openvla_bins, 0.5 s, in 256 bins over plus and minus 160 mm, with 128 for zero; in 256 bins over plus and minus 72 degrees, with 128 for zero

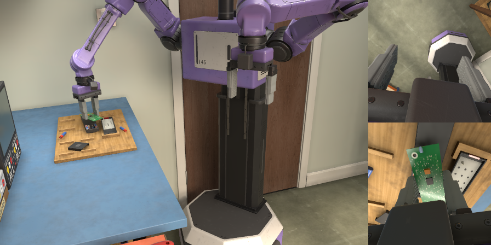R -365 -33 1335, 5 93 37, 70 -29 65, 40. L 172 -70 886, 4 93 38, -80 -19 56, 94. Camera 526, -4 -93 -38

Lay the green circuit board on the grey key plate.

139 130 125 130 160 141 92 128 128 128 128 128 128 255
